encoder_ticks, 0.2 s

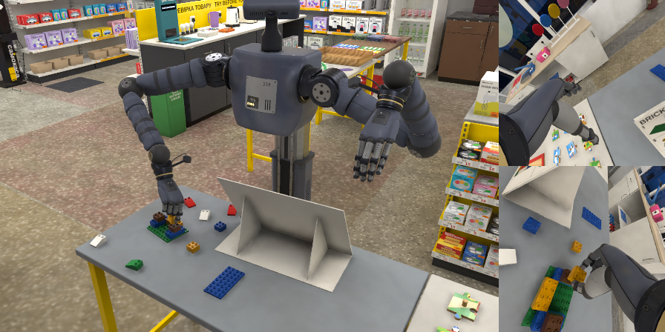R joints 74 55 -115 113 53 -29 2, 420 -172 85, 10 -14 -99, 33 94 -10, 14, tips 18 26 124, 15 66 125, 7 45 62, -10 43 56, -22 42 51. L joints -3 67 48 119 78 -103 12, 381 476 443, 0 0 -100, -100 0 0, 96, tips 15 12 123, 21 -106 124, 4 -106 125, -13 -107 122, -28 -104 102. Torso joints 777. Base. Camera 1286 760 907, -73 -51 -45, -56 83 -2
2892,2672,735,3337,2654,1722,2067,14,18,26,124,15,66,125,7,45,62,-10,43,56,-22,42,51,2016,2815,2595,3406,2931,871,2185,96,15,12,123,21,-106,124,4,-106,125,-13,-107,122,-28,-104,102,777,0,0,2048

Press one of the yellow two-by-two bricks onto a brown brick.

2948,2630,693,3258,2989,1730,1767,0,18,55,114,20,37,114,7,45,62,-10,43,56,-21,41,51,2016,2814,2596,3408,2931,871,2186,96,15,12,123,21,-106,124,4,-106,125,-13,-107,122,-28,-104,102,778,0,0,2048
